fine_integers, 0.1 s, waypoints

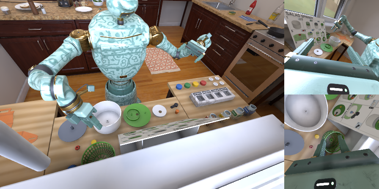R 650 -222 974, 24 36 -90, 58 70 43, 41. L 394 338 1084, 48 -87 -7, -86 -49 14, 110. Camera 934 -152 1459, -61 26 -75, 31 95 8
65031,-22186,97389,9903,27957,6463,4053,39437,33797,108416,16669,-8294,14294,11000

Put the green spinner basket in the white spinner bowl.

67017,-21962,95730,8668,27887,4793,4053,39458,33737,108433,16663,-8300,14292,11000
